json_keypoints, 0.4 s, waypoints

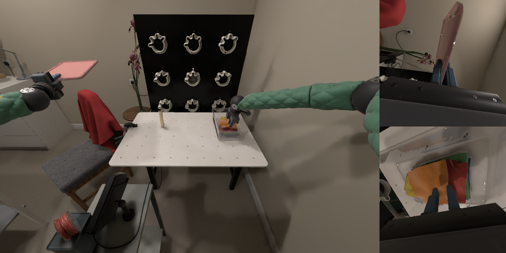R 957 -256 75, 30 -1 -95, -95 -5 -30, 19. L 806 668 437, 96 26 11, -11 -2 99, 6. Base. Head 2 36. Camera 150 7 644, 80 3 -60, 4 -100 0
{"right": {"points": [920.9, -255.0, 189.5, 976.1, -255.3, 81.1, 938.6, -257.4, 69.2]}, "left": {"points": [690.4, 636.8, 423.6, 804.1, 667.4, 450.0, 806.9, 668.0, 424.1]}, "base": [0.0, 0.0, 0.000], "head": [0.035, 0.630]}

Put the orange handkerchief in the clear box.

{"right": {"points": [915.7, -256.4, 203.9, 959.6, -256.0, 90.1, 916.2, -258.3, 81.9]}, "left": {"points": [690.2, 636.7, 423.6, 803.9, 667.4, 449.7, 806.7, 667.9, 425.2]}, "base": [0.1, 0.0, 0.001], "head": [0.034, 0.628]}
